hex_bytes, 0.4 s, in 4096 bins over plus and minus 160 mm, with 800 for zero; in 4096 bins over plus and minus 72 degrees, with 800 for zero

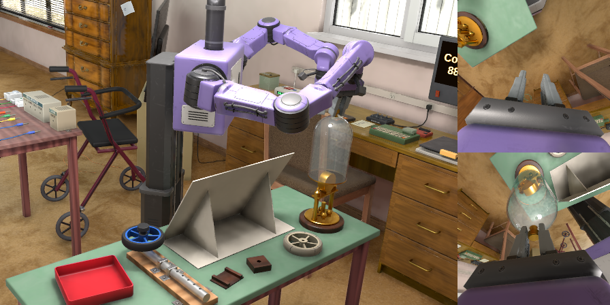R 379 478 1699, -13 95 27, -90 0 -43, 23. L 385 565 2016, 1 100 1, -5 -1 100, 32. Base. Camera 884, 2 35 94, 100 -6 0

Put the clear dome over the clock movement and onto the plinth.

8DB800ABE800800800FEC800800800800800800A7D800800800
